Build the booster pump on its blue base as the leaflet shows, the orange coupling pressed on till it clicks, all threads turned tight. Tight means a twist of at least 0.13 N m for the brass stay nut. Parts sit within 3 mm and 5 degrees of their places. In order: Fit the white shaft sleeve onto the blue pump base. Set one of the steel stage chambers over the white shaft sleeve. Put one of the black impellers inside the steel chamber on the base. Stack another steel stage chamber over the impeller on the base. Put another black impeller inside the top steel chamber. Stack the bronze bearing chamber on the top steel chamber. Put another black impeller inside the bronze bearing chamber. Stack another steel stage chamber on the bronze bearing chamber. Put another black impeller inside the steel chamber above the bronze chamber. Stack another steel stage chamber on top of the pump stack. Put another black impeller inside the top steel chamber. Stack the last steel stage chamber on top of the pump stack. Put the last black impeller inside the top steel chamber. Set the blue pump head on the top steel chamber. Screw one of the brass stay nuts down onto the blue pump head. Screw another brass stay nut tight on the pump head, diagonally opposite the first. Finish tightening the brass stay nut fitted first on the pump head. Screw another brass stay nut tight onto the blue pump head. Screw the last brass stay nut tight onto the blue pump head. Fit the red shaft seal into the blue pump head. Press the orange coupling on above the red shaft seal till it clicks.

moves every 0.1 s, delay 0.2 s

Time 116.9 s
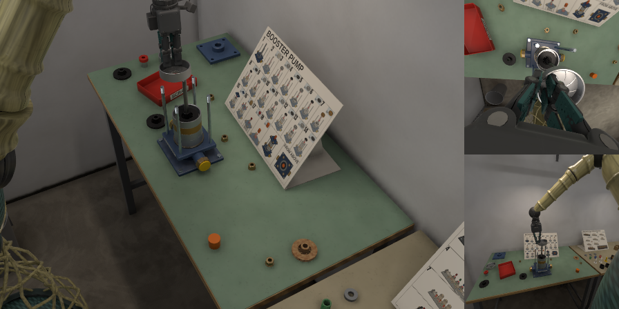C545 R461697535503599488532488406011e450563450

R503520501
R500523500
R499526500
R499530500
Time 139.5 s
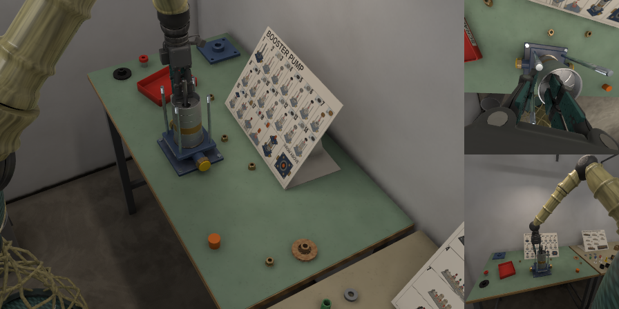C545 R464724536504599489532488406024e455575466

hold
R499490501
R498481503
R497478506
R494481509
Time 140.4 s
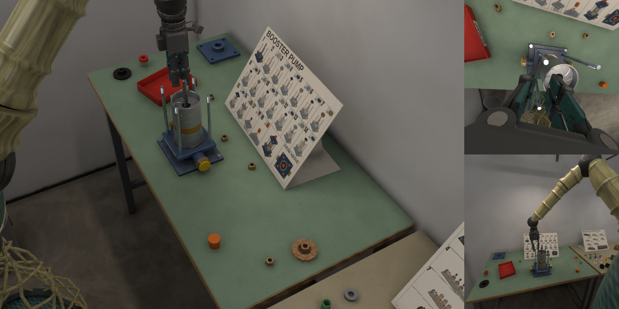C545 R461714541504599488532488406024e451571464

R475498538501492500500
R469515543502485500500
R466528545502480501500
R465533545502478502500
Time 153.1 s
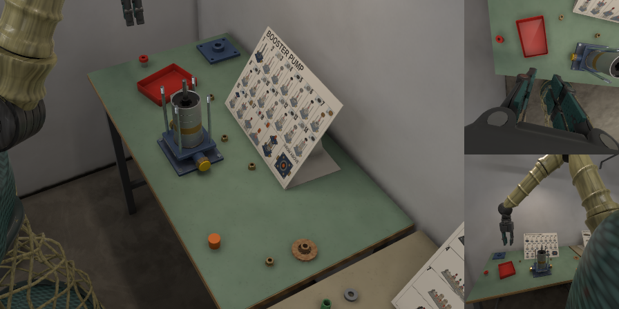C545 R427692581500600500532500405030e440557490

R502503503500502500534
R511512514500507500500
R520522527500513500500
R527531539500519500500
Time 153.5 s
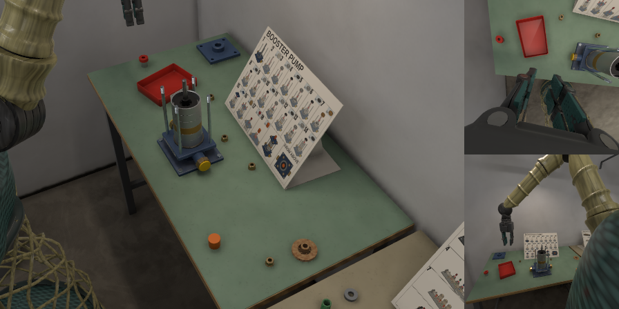C545 R428693582500600500530500405038e440559493

R531536544500522500500
R533538545500523499500
R533538545501523499500
R533538545501523499500
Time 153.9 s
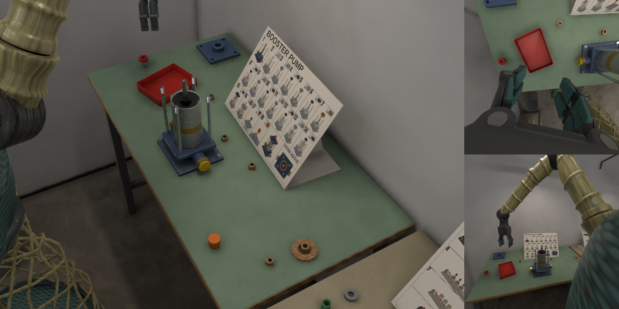C545 R442709601500600499498499400064e440571512

R534538545501523499500
R533538545501523499500
R533538546501523499500
R533538546501523499500
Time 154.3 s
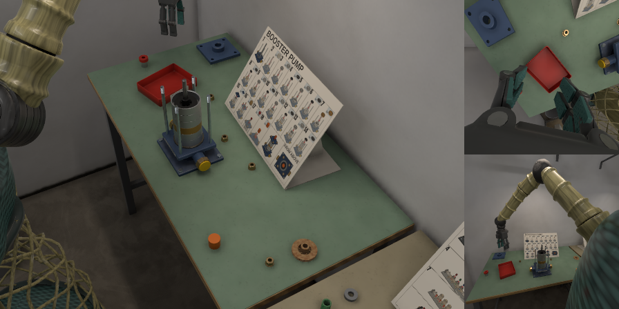C545 R454723618500600499468499405064e441589531

R533538546501523499500
R533537545501523499500
R532536544501523499500
R530533540501521499500
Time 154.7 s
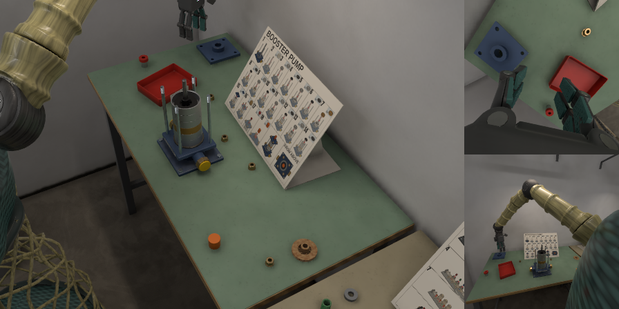C545 R468739637500600499438499421064e442615546

R526530535502518499500
R521524530502515499500
R517519524501512499500
R512513518501509499500
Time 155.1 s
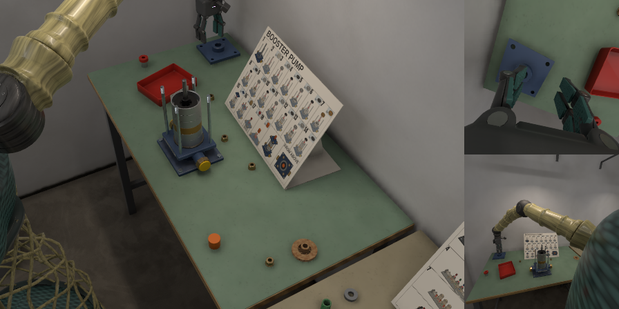C545 R481753654500600499418499443064e442643555

R507509512501506499500
hold
hold
R500498500
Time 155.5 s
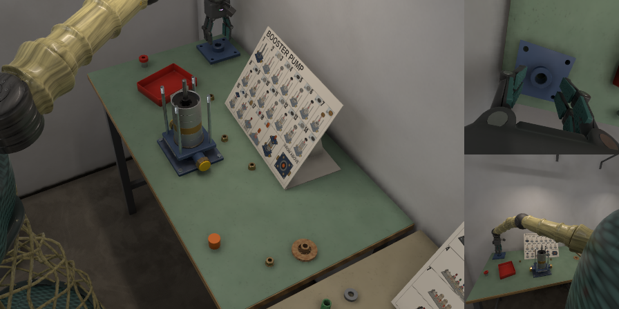C545 R485759660500600499412500453064e441657558

hold
hold
hold
hold
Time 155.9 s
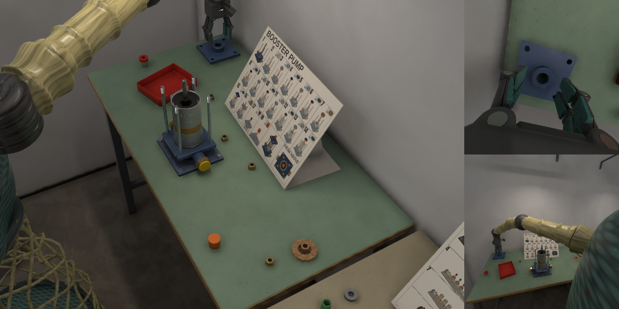C545 R485759660500600500412500453064e441657557

hold
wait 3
R500499501
hold
R499500500
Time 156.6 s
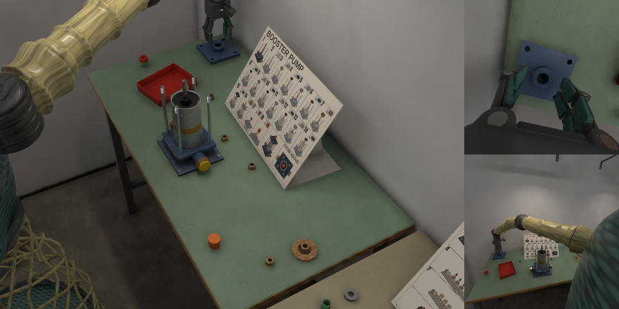C545 R486759660500600500412500453064e441657558

hold
R499502499
R499511498
R499520497
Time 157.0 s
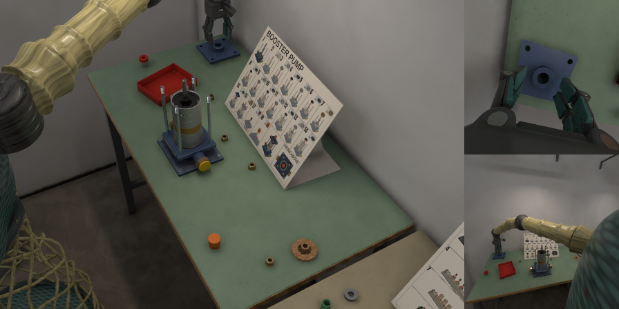C545 R486759661500600500412500453064e441658558

R500523498
R500517500
R499509500
hold
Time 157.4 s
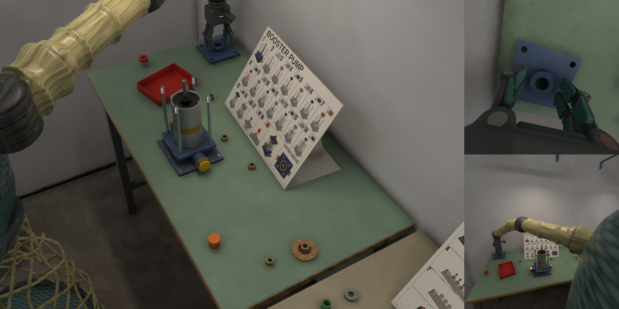C545 R486767660500600499412500453064e441664558

hold
hold
R500499500500500501470
hold
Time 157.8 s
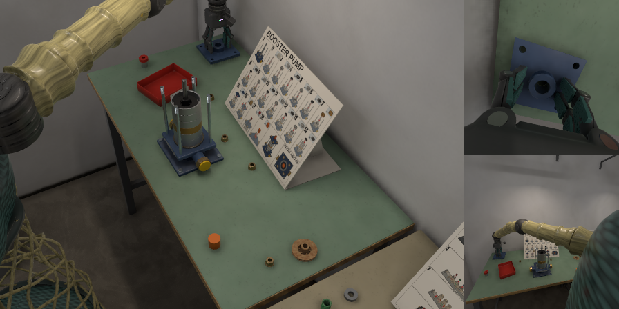C545 R485768660500600500412500453064e441665558

hold
hold
R499495499
R499481497
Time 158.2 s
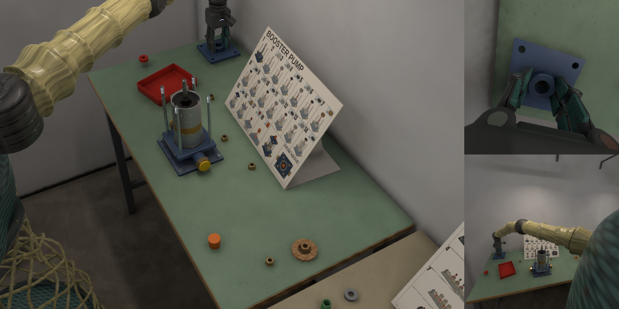C545 R485768660499600500412499453045e442665558

R500466492
R500457479
R499461466
R499465456
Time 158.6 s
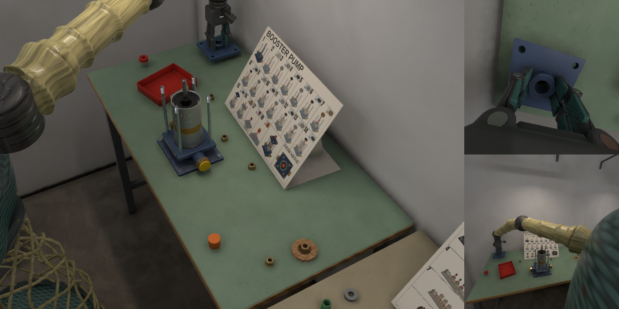C545 R486760658499600500412499453045e443648556

R499467448
R500466442
R499465441
R499465441e503441466
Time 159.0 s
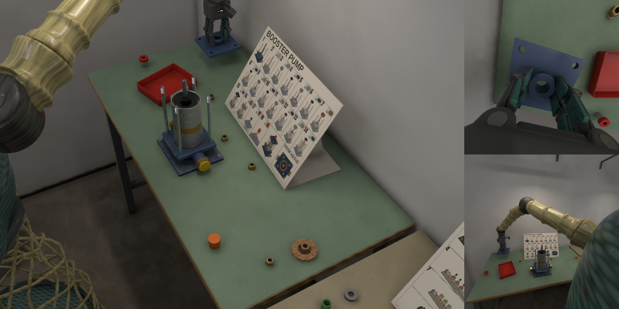C545 R485745635500600501412500452045e447617544

R499466442
R500466442
R500466441
R500465441
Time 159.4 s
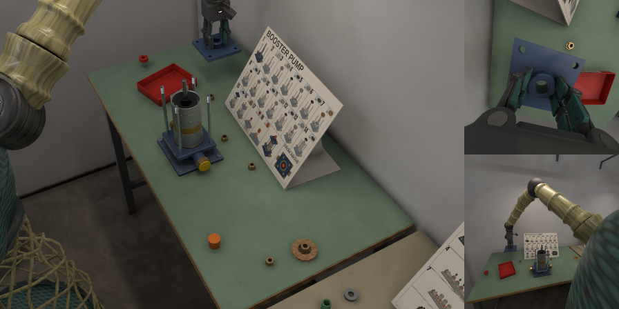C545 R485731610500600500412500452045e448593529

R499466442
R499466442
R499466442
R500466442
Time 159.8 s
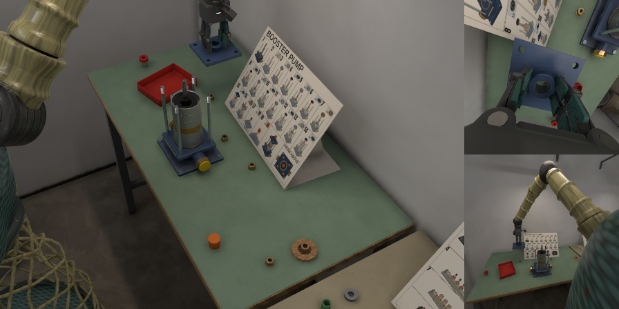C545 R485720588500600500412500452045e449574509

R500467443
R500469447499499500500
R500471452
R499476460
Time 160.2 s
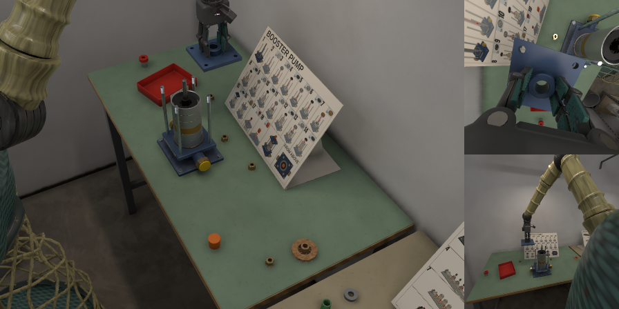C545 R485707564500600500412500452045e446560488

R500480467
R500484475
R500488482e493492485
R501492490500500500500e495495493
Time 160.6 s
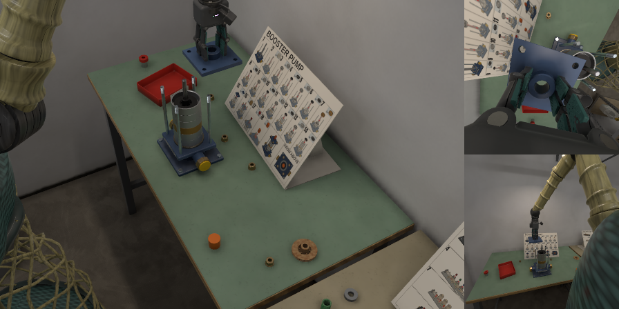C545 R485698547500600500413500452045e444553474

R500495497e498498497
R500497500
hold
hold
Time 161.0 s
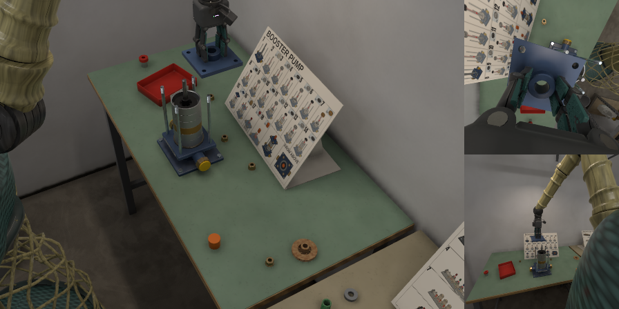C545 R485696543500600500413500452045e442551472

hold
hold
R486499489
R474500478
R469499473
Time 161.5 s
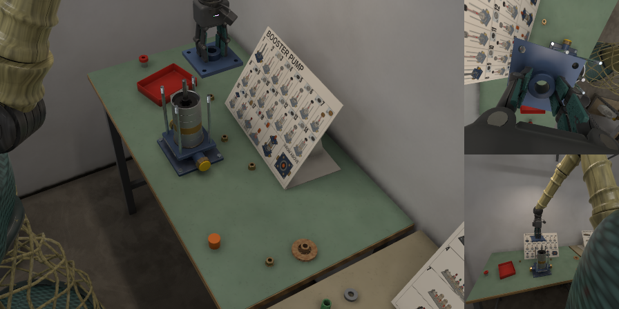C545 R485696543500600500412500452045e441551471

R470498475
R475499480499501500500
R481501484
R485506487
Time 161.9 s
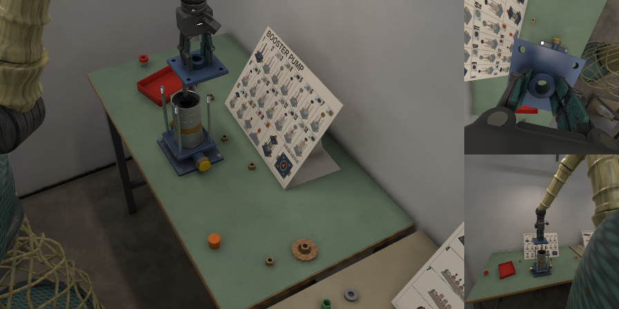C545 R473697532500600500412500452045e434546465

R488512490
R493517494
R497521498
R500519500
